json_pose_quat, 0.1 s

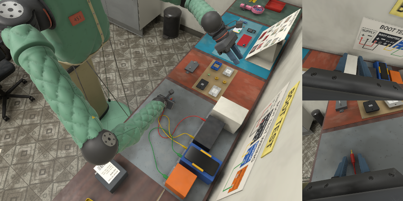R 558 147 17, 2 73 -69, 100 -2 0, 32. L 825 238 439, 80 -6 -59, -8 -100 0, 32. Base. Camera 828 -510 1058, -30 47 -83, 85 52 -1
{"right": {"position": [0.558, 0.147, 0.017], "rotation": [0.278, -0.658, -0.641, -0.283], "gripper": 0.032}, "left": {"position": [0.825, 0.238, 0.439], "rotation": [0.018, 0.891, -0.037, 0.452], "gripper": 0.032}, "base": [0.000, 0.000, 0.000]}

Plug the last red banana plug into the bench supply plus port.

{"right": {"position": [0.559, 0.147, 0.017], "gripper": 0.000}}
